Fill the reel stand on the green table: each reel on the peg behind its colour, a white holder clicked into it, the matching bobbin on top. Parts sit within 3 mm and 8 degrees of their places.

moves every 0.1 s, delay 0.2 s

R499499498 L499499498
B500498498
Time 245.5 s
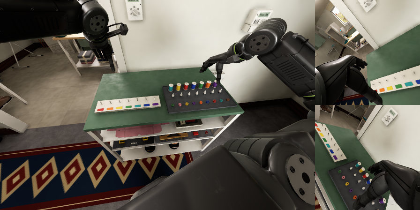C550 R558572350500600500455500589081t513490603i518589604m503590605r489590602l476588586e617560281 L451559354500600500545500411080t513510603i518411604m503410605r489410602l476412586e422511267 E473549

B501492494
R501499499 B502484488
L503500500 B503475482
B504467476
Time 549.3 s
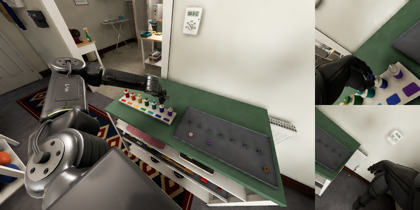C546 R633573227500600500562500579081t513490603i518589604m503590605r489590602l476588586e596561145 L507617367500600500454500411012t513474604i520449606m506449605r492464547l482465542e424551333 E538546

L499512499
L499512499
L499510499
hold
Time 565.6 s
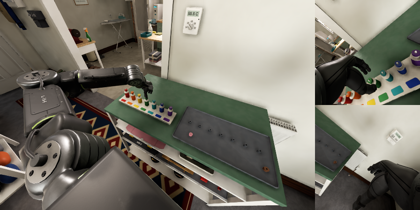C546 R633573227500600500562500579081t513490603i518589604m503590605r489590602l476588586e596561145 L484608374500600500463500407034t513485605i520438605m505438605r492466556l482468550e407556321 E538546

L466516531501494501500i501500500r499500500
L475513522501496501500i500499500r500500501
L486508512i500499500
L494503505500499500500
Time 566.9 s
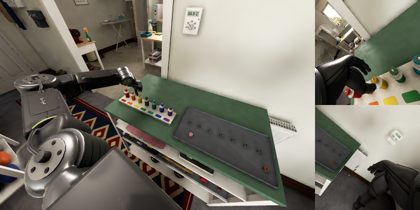C546 R633573227500600500562500579081t513490603i518589604m503590605r489590602l476588586e596561145 L468616389500600500472500404031t513483605i520438605m505439605r492466556l482467550e405558319 E538546

hold
hold
hold
Lt500497500i500503500m500503500
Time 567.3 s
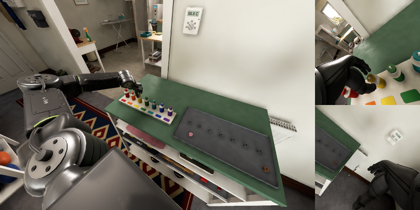C546 R633573227500600500562500579081t513490603i518589604m503590605r489590602l476588586e596561145 L468621389500600500472500404031t513483605i520438605m505439605r492466556l482467550e406558320 E538546

Lt500495500i500505500m500505500
Lt500495500m500505500
Lt500495500i500505500m500505500
Lt500495500i500505500m500505500
Lt500496500i500505500m500505500
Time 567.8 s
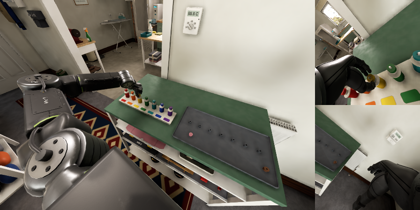C546 R633573227500600500562500579081t513490603i518589604m503590605r489590602l476588586e596561145 L468621389500600500472500404022t513478605i520443605m505443605r492466556l482467550e406559320 E538546

Lt500496500i500505500m500505500
Lt500501500i500501500m500505500
Lm500505500
Lt500494498i500503499m500502499
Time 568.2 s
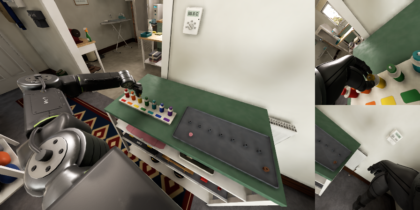C546 R633573227500600500562500579081t513490603i518589604m503590605r489590602l476588586e596561145 L468621389500600500472500404015t513476605i520447606m505448606r492466556l482467550e406559320 E538546

Lt501485496i499506498m500503498r500500498l500500498
hold
L500500499t501489498r500500497l501500498
L500501498t501489497i499507498m500505497l501499498
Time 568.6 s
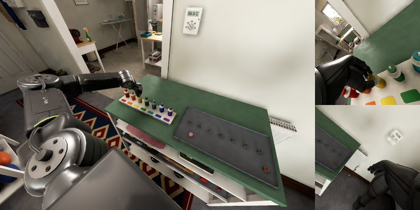C546 R633573227500600500562500579081t513490603i518589604m503590605r489590602l476588586e596561145 L468621389500600500472500404013t512475604i520448605m505450606r492466555l482467549e406559320 E538546

L500503498t502487496i499508498m500506497r500500498
L500504499r500500498l500500498
L500504499t502485495r500500498l500500498
L500505499t502484495i498509497m499507497r500500498
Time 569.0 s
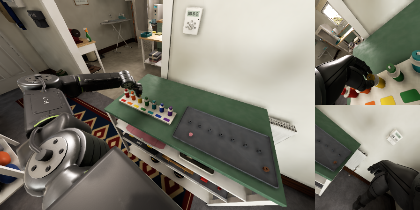C546 R633573227500600500562500579081t513490603i518589604m503590605r489590602l476588586e596561145 L468622389500600500472500404012t512474605i520448605m506450605r492466552l482466547e406559320 E538546

L499505499t502482494i498510497r500500498l500500498
Lt503482494m499508497r500500498
Lr500500498l500499498
L499504500i499510496m500507497r500499498
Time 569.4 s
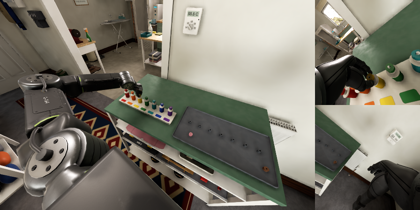C546 R633573227500600500562500579081t513490603i518589604m503590605r489590602l476588586e596561145 L469622390500600500472500404011t512474604i520448606m505450605r492466550l482466544e406559320 E538546

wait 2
L499503499t502491498i499505499m500503499
L499502499t500499500i499500500m499500500r500501501
L499501499t500501500i499499500m500499500
L499500500t500501500i500498500m500498500
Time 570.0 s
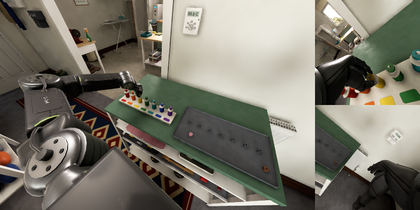C546 R633573227500600500562500579081t513490603i518589604m503590605r489590602l476588586e596561145 L468622390500600500472500404011t512474604i520449605m505451605r492465548l482465543e406559320 E538546

Lt500502500i500498500m500498500
L499496499t500502500i500497500m500497500
L499488498t501508499i500492500m500491500r500500502l500501503
L498477495t501513500i500487500m500486501r500499504
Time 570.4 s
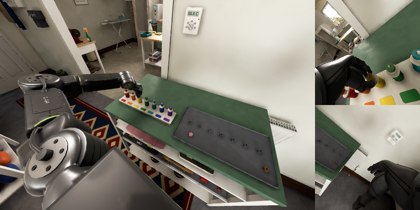C546 R633573227500600500562500579081t513490603i518589604m503590605r489590602l476588586e596561145 L468622389500600500472500404016t512476605i520446605m505448605r492466548l482465543e406559320 E538546

L492465485t501516500i500484500m500482501r500500504l501502503
L485457474t500518500i500482500m500481500r500501503l500501504
L479456464t500515500i500484500m500483500r500501503
L477459461l500500503
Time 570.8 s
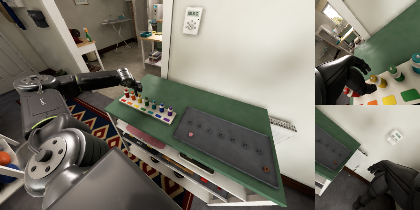C546 R633573227500600500562500579081t513490603i518589604m503590605r489590602l476588586e596561144 L467616388500600500472500404040t513488605i520434606m505435606r492466552l482466546e403559317 E538546

L480467465e481514469
L485476473r499499501
L491486484
hold
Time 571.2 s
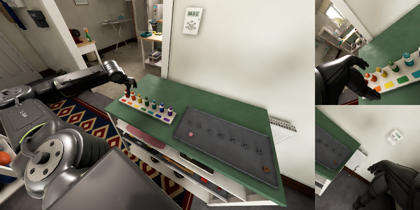C546 R633573227500600500562500579081t513490603i518589604m503590605r489590602l476588586e596561145 L460602376500600501473501404071t512502605i520418606m505418606r492467554l482467549e395563306 E538546

hold
hold
hold
hold
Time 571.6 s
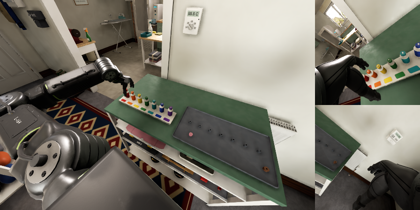C546 R633573227500600500562500579081t513490603i518589604m503590605r489590602l476588586e596561145 L458598372500600500472500404072t512503605i520418606m505418606r491466555l482467550e393565302 E538546

hold
hold
hold
hold
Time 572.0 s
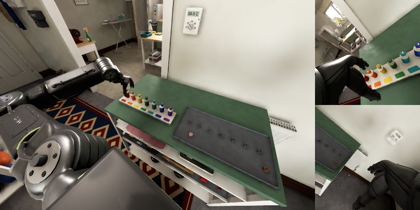C546 R633573227500600500562500579081t513490603i518589604m503590605r489590602l476588586e596561145 L458598372500600500472500404072t512503605i520418606m505418606r491466555l482467550e393565302 E538546

hold
hold
hold
hold
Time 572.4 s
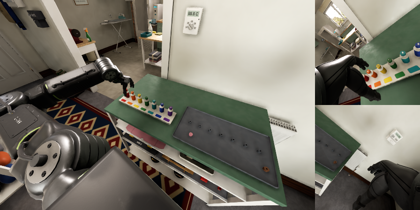C546 R633573227500600500562500579081t513490603i518589604m503590605r489590602l476588586e596561145 L458598372500600500472500404072t512503605i520418606m505418606r491466555l482467550e393565302 E538546

done
